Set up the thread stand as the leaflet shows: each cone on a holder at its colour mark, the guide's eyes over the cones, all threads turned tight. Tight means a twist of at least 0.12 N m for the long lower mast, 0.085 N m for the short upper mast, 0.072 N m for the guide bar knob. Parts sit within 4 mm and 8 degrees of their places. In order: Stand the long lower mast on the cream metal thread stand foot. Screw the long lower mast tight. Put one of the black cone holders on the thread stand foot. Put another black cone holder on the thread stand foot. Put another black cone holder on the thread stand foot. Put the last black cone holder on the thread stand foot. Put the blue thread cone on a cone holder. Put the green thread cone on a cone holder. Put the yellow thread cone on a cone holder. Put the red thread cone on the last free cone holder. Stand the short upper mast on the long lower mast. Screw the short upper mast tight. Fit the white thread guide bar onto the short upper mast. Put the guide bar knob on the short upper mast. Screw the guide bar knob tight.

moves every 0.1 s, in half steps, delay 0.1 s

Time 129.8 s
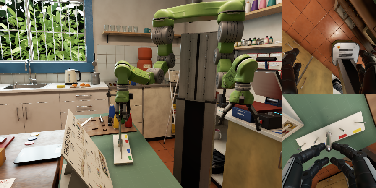C510 R472578491500600500519500598013t519485647i518514647m482509646r482494647e516527554 L604570454500600500411500546126t518574647i518426647m482426647r482574647e616531526

Rt500501499i500498499m500499499r500502499
Rt500505498i500493497m500494497r500507496
Rt500508497i500488496m500490495r500512494
Rt500509497i500486495m500487494r500514493
Ri500487495
R500498500500510500500
R499498497500524500500
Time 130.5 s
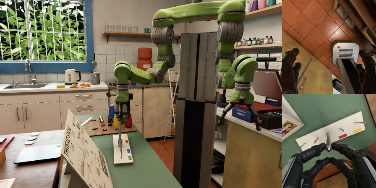C510 R472578491500600500520500598009t519487646i518512646m482507646r482496646e516527554 L604570454500600500411500546126t518574647i518426647m482426647r482574647e616531526

R498498495500546500500
R497498492499568502500
R494498490499588502500
R491498491500600500500
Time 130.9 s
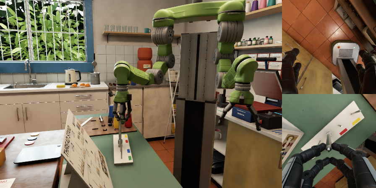C510 R471578490500600500556500583009t519487646i518512646m482507646r482496646e515529552 L604570454500600500411500546126t518574647i518426647m482426647r482574647e616531526

R488498492500608500500
R486498493500608500500
R486498497500608500500
R484498501500608500500
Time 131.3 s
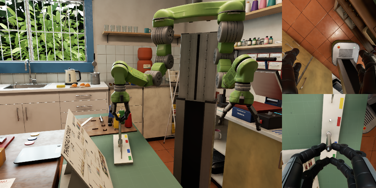C510 R469578488500600500598500520009t519487646i518512646m482507646r482496646e513531549 L604570454500600500411500546126t518574647i518426647m482426647r482574647e616531526

R485498503500608500500
R485498508500608500500
R486498511500608500500
R489498512500608500500
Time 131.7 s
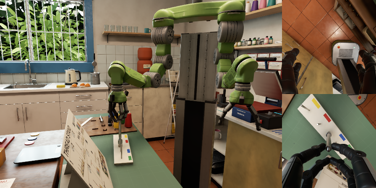C510 R465578489500600500583500444009t519487646i518512646m482507646r482496646e511533548 L604570454500600500411500546126t518574647i518426647m482426647r482574647e616531526

R492500516500610500500
R494500517500608500500
R497498519500608500500
R502498519500608500500
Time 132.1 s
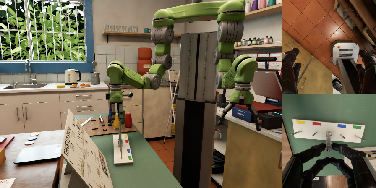C510 R463578491500600500518500402009t519487646i518512646m482507646r482496646e510536549 L604570454500600500411500546126t518574647i518426647m482426647r482574647e616531526

R504500518500608500500
R507500517500608500500
R510498516501608498500
R513498514501608498500
